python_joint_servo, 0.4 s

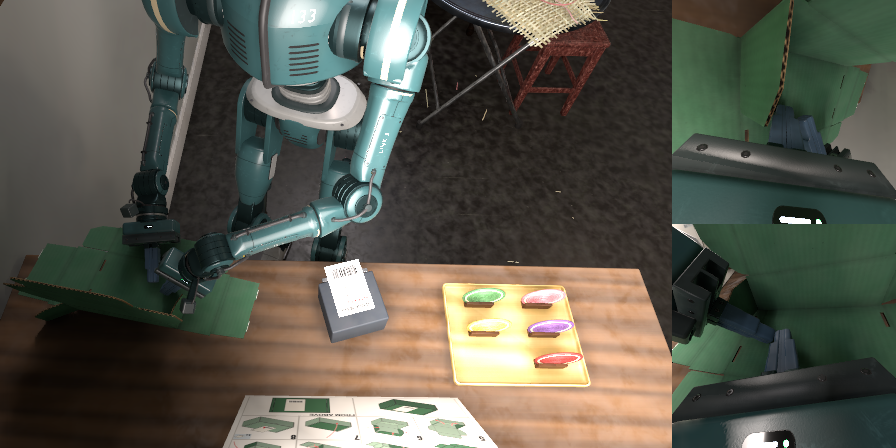R joints -8 22 -17 102 30 -18 -13, 488 -159 26, 85 39 -35, 41 -91 0, 0. L joints 37 1 -54 69 45 -57 48, 499 -121 17, 22 -58 -78, -2 -80 60, 0. Torso joints 427. Base. Camera 755 301 939, -50 -12 -86, -30 95 5
right.servo_j([-0.138, 0.376, -0.303, 1.774, 0.528, -0.319, -0.228])
right.gripper.move(0.000)
left.servo_j([0.651, 0.019, -0.939, 1.212, 0.786, -0.990, 0.831])
left.gripper.move(0.000)
torso.move(0.427)
base.move(0.000, 0.000, 0.000)

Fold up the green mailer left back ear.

right.servo_j([-0.123, 0.387, -0.221, 1.959, 0.477, -0.819, -0.159])
left.servo_j([0.648, 0.003, -0.944, 1.166, 0.782, -0.966, 0.819])
left.gripper.move(0.005)
